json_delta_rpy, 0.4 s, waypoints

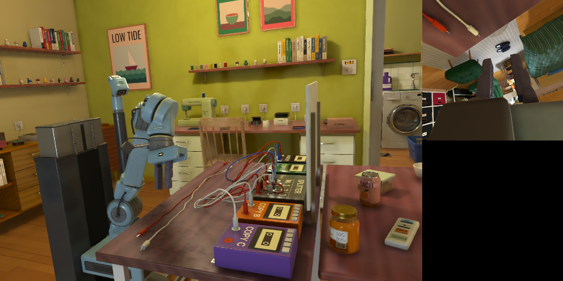R 450 -334 149, 13 -40 -91, 94 -24 24, 23. Base. Camera 853 -972 392, -37 91 -19, 93 36 -7

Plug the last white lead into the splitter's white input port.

{"arm": {"position": {"x": -40.2, "y": -0.4, "z": -53.6}, "rotation": {"roll": -20.0, "pitch": 11.8, "yaw": 8.1}}}
